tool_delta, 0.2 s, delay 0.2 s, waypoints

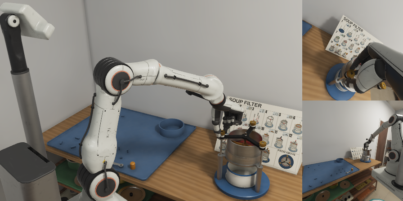R 279 762 1277, 0 100 -1, 70 1 71, 15, tips 21 39 176, 22 88 178, 9 63 99, -14 59 88, -31 58 80. Base. Camera 1036, -2 42 91, 100 4 0

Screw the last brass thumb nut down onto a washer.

R500500499499500500490t480508500i519492500m500500498r500500499l501500499 B500499500
